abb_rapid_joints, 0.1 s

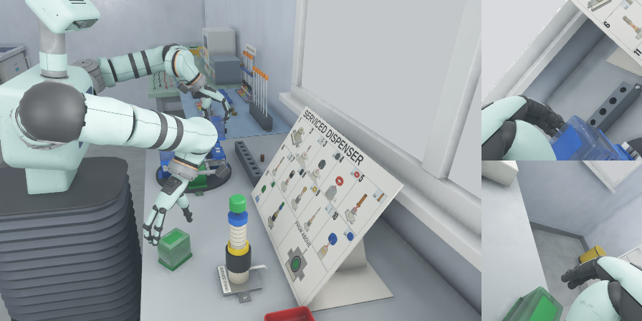R joints 119 91 -122 120 -121 125 -40, 347 -408 87, 0 0 -100, -78 -63 0, 81, tips 13 -10 103, 18 88 105, 4 89 105. L joints 103 38 -68 108 103 -119 131, 496 -6 180, 0 1 -100, -100 -3 0, 40, tips 13 -14 104, 18 -66 105, 4 -67 105. Torso joints 203. Base. Camera 384 -1005 544, 17 88 -45, 98 -19 -1
T_ROB_R: MoveAbsJ [118.9,91.5,-122.2,119.9,-121.0,125.2,-40.3], vmax, fine, tool0;
T_ROB_R: g_MoveTo 80.6;
T_ROB_R: Set_thumb [13.0,-9.5,103.5];
T_ROB_R: Set_index [17.6,87.9,104.5];
T_ROB_R: Set_middle [3.6,88.8,104.9];
T_ROB_L: MoveAbsJ [103.4,38.3,-67.8,108.1,103.2,-118.5,130.8], vmax, fine, tool0;
T_ROB_L: g_MoveTo 39.7;
T_ROB_L: Set_thumb [12.6,-13.9,104.5];
T_ROB_L: Set_index [18.3,-65.9,105.2];
T_ROB_L: Set_middle [3.6,-66.6,105.3];
Set_torso [202.6];
Set_base [0.0,0.0,0.0];

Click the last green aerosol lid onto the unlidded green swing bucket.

T_ROB_R: Set_thumb [13.2,-9.2,103.4];
T_ROB_R: Set_index [17.3,87.5,104.5];
T_ROB_R: Set_middle [3.6,89.0,104.9];
T_ROB_L: MoveAbsJ [101.9,37.7,-68.6,108.5,100.8,-117.8,131.1], vmax, fine, tool0;
T_ROB_L: g_MoveTo 24.8;
T_ROB_L: Set_thumb [15.5,-47.9,92.6];
T_ROB_L: Set_index [17.4,-43.0,99.2];
T_ROB_L: Set_middle [3.6,-54.3,102.2];
Set_base [0.1,0.1,0.0];
